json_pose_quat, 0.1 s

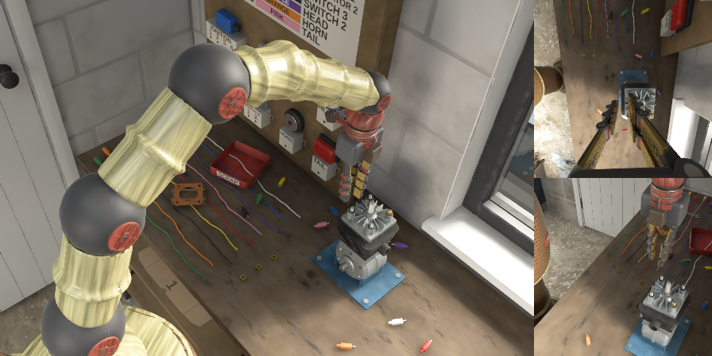R 582 -314 321, 0 1 -100, 88 -47 0, 19. Base. Camera -320 -410 1306, 65 21 -73, 32 -95 2
{"arm": {"position": [0.582, -0.314, 0.321], "rotation": [0.004, -0.858, -0.514, -0.004], "gripper": 0.019}, "base": [0.000, 0.000, 0.000]}

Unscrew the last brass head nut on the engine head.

{"arm": {"position": [0.608, -0.367, 0.319], "rotation": [0.003, -0.921, -0.389, -0.004]}}
